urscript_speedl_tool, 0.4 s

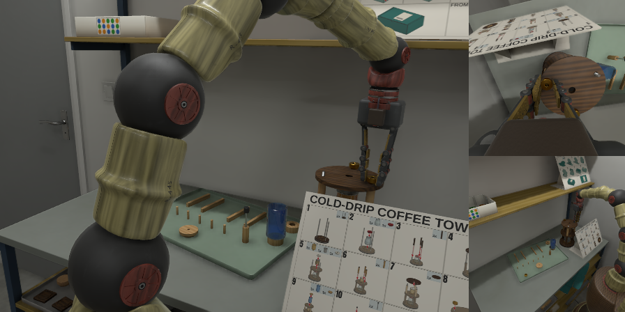R 340 285 841, 1 100 2, -83 0 56, 26. Base. Camera 1397, 1 28 96, 100 -2 0

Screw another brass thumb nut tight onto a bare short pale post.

speedl(in_tool([0.000, 0.001, 0.000, 0.01, 0.00, 0.04]), a=5)
rq_move(183)
set_base([0.000, 0.000, 0.000])
